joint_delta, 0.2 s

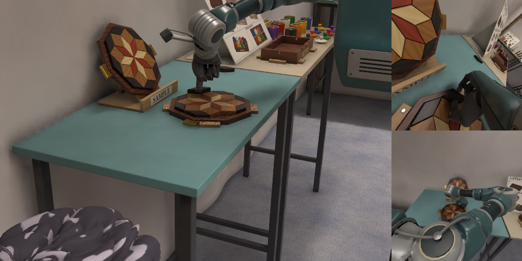R joints 85 46 -103 111 54 -102 137, 507 -208 25, 2 2 -100, 36 -93 -1, 12, tips 18 28 107, 18 64 108, 7 44 63, -10 42 56, -22 41 51. Torso joints 650. Base. Camera -24 1041 479, 37 -85 -39, -92 -40 1

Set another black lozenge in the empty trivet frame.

R495502503500502507500488t498504497i501493497m500500500r500501500l501499500 B500500500
